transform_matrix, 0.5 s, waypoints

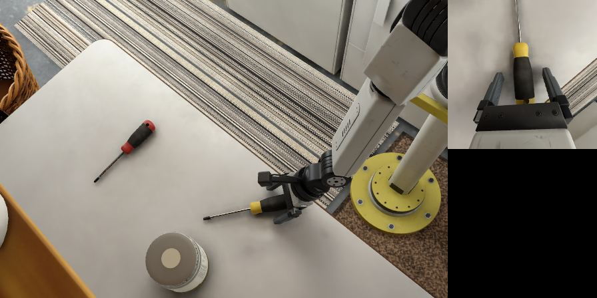R 542 -150 19, 51 -38 -77, -60 -80 0, 68. Camera 719 50 927, -20 -38 -90, -68 72 -15
matrix: 0.616 -0.604 0.506 0.542 -0.468 -0.797 -0.382 -0.150 0.634 -0.002 -0.773 0.019; gripper: 0.068

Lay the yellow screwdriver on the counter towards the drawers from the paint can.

matrix: 0.616 -0.604 0.506 0.542 -0.468 -0.797 -0.382 -0.150 0.634 -0.001 -0.773 0.023; gripper: 0.000
